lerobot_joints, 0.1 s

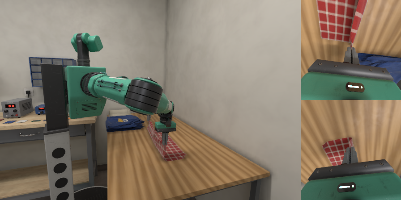R joints 70 86 -90 126 -102 75 -28, 393 -424 111, -2 1 -100, -94 34 2, 3. L joints 91 16 -109 93 90 -72 -33, 560 7 113, -1 1 -100, -94 34 1, 3. Torso joints 680. Base. Camera -98 -1018 477, 54 83 -15, 84 -55 1
{"right_j1.pos": 70.2, "right_j2.pos": 85.8, "right_j3.pos": -90.4, "right_j4.pos": 126.1, "right_j5.pos": -102.4, "right_j6.pos": 75.1, "right_j7.pos": -28.2, "right_grip.pos": 3, "left_j1.pos": 91.0, "left_j2.pos": 16.2, "left_j3.pos": -108.7, "left_j4.pos": 93.2, "left_j5.pos": 90.2, "left_j6.pos": -72.2, "left_j7.pos": -33.0, "left_grip.pos": 2, "t1.pos": 679.5, "forward.pos": 0.0, "left.pos": 0.0, "turn_left.pos": 0.0}

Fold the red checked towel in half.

{"right_j1.pos": 76.1, "right_j2.pos": 82.7, "right_j3.pos": -94.8, "right_j4.pos": 120.4, "right_j5.pos": -98.1, "right_j6.pos": 76.6, "right_j7.pos": -31.6, "right_grip.pos": 5, "left_j1.pos": 89.8, "left_j2.pos": 13.7, "left_j3.pos": -107.4, "left_j4.pos": 85.5, "left_j5.pos": 93.8, "left_j6.pos": -74.6, "left_j7.pos": -38.7, "left_grip.pos": 3, "t1.pos": 680.9, "forward.pos": 0.2, "left.pos": -0.1, "turn_left.pos": 0.0}
